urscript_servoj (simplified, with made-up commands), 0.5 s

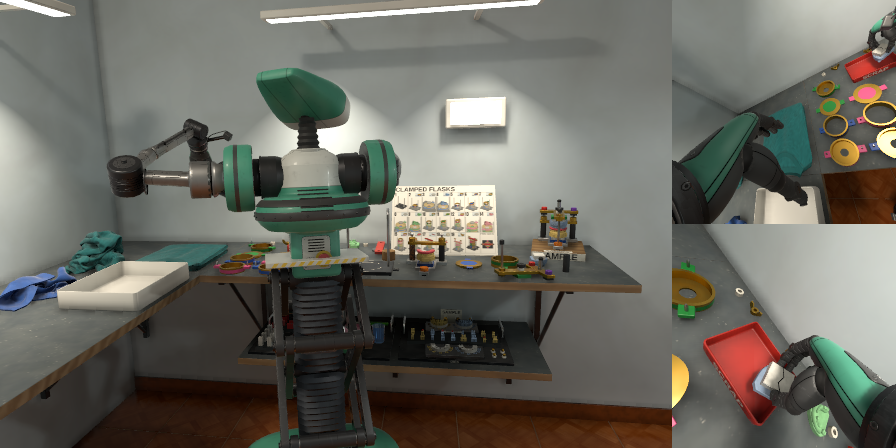R joints 100 18 -120 61 78 -39 52, 684 -88 80, -1 1 -100, 99 11 0, 33, tips 15 21 124, 24 69 125, 6 69 124, -10 43 56, -22 42 51. L joints 82 95 -48 130 87 -82 37, 398 332 336, 0 1 -100, -100 -1 0, 96, tips 15 12 123, 21 -106 124, 4 -106 125, -13 -107 122, -28 -104 102. Torso joints 266. Base. Camera -1461 141 523, 97 -14 -19, -15 -99 -3
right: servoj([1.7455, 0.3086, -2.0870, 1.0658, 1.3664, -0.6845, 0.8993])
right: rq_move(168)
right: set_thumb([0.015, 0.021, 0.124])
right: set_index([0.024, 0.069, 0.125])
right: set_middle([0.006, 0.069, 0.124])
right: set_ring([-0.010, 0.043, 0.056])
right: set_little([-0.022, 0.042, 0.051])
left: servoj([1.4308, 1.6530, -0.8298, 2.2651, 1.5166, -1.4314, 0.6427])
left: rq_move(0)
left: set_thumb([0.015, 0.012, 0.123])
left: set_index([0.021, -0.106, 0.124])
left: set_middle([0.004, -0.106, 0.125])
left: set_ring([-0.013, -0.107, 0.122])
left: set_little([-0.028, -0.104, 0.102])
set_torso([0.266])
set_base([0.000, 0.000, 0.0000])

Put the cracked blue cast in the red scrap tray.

right: servoj([1.6876, 0.2653, -2.1253, 0.9943, 1.3543, -0.6284, 0.9130])
right: rq_move(207)
right: set_thumb([0.016, 0.042, 0.119])
right: set_index([0.023, 0.062, 0.123])
right: set_middle([0.006, 0.057, 0.119])
right: set_little([-0.021, 0.041, 0.052])
left: servoj([1.4317, 1.6521, -0.8287, 2.2642, 1.5173, -1.4330, 0.6423])
set_base([0.000, 0.000, -0.0002])
